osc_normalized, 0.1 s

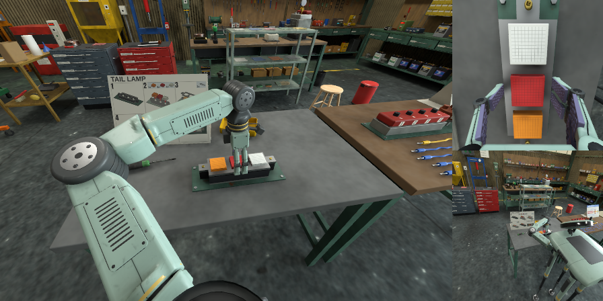R 686 -102 63, 0 -4 -100, -100 -5 0, 84. Base. Head -7 40. Camera 241 -10 496, 76 -9 -64, -11 -99 0

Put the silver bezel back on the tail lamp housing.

[0.000, -0.001, -0.005, 0.000, 0.000, 0.000, -0.29, 0.000, 0.000, 0.000, 0.000, 0.000]
